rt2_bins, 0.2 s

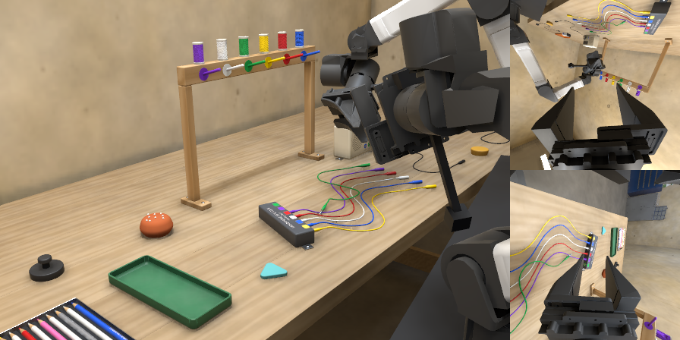R 381 -130 163, -6 83 -55, 19 55 81, 39. L 215 119 230, 51 -83 -23, 76 56 -33, 75. Camera 21 794 428, 52 -79 -33, -84 -54 -4

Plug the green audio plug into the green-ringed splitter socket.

0 141 137 116 104 74 182 146 128 128 128 128 128 128 0
